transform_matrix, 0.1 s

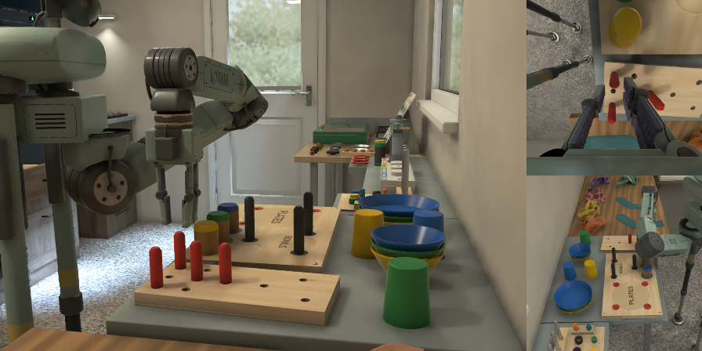R 397 -175 120, 0 0 -100, 96 -26 0, 30. Base. Camera 501 -1107 351, 5 98 -18, 100 -5 -1
matrix: 0.263 0.965 0.001 0.397 0.965 -0.263 -0.004 -0.175 -0.004 0.002 -1.000 0.120; gripper: 0.030
base: 0.000 0.000 0.000

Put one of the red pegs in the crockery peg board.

matrix: 0.262 0.965 0.000 0.397 0.965 -0.262 -0.005 -0.174 -0.004 0.001 -1.000 0.109
